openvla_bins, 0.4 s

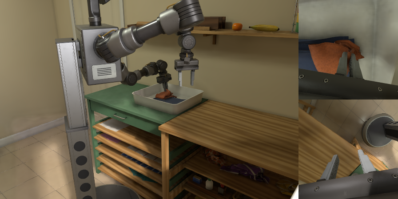R 186 -81 1309, 4 94 34, -99 8 -10, 48. L 134 -79 2077, 19 90 40, 87 -34 35, 7. Base. Camera 704, -4 -94 -34

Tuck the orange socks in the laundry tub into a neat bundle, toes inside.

128 128 128 128 128 128 112 126 126 126 128 128 128 18 128 128 128
